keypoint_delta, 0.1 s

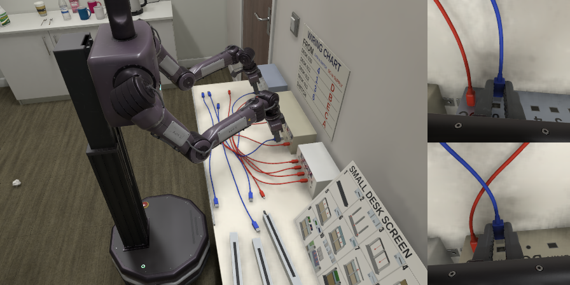R 235 900 1060, 25 97 4, -13 0 99, 14. L 183 898 1441, 27 96 4, -14 0 99, 14. Base. Camera 1699, -3 65 76, 100 4 0

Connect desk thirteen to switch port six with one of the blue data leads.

R502500500496500514500500487 L502500500501500487497500514 B500500500
